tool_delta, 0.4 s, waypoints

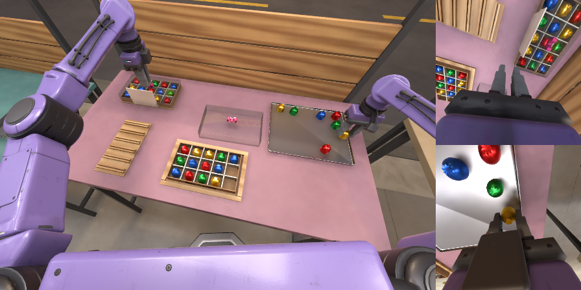R 499 564 411, 0 100 0, 98 0 -22, 32. L -264 429 544, 0 100 0, 4 0 100, 17. Base. Head -2 58. Camera 1461, 0 85 53, 100 0 0

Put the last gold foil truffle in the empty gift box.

R459433452500501498494 L500499500500500500500 B500500501 E500496
